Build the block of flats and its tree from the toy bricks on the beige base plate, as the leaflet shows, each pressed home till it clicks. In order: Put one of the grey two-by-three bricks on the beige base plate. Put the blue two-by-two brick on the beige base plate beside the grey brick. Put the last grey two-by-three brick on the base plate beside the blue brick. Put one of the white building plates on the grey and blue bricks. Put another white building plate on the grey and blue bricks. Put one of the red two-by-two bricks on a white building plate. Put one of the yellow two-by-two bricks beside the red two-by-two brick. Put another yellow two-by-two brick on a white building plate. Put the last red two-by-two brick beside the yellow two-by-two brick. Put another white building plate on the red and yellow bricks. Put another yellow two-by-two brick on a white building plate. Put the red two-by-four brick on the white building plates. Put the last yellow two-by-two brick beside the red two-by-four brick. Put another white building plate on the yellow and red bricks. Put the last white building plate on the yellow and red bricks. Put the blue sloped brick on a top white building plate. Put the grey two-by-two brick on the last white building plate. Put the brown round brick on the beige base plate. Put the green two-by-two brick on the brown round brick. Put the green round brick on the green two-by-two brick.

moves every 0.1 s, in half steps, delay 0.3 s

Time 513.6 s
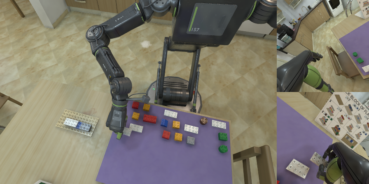C557 R477669308503600496475497403011t518528607i518564608m506545563r490542556l478542552e451620402 L637608312500600500511500599096t515512623i521394624m504394625r487393622l472396602e698593372

R395496516
R395496516
R401498514
R423500511
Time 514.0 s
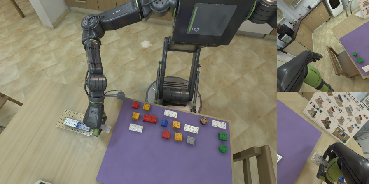C557 R453669311504600495474496404011t518528607i518564608m506545563r490542556l478542552e447612411 L637608312500600500511500599096t515512623i521394624m504394625r487393622l472396602e698594372

R447504510500500500500
R473506507
R490504503
hold
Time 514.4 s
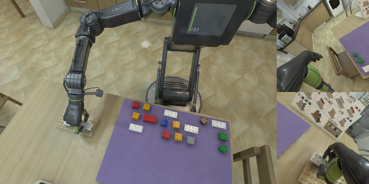C557 R434669313504600495474496404011t518528607i518564608m506545563r490542556l478542552e445609414 L637607312500600500511500599096t515512623i521394624m504394625r487393622l472396602e698593372

hold
R502498502
hold
hold
hold
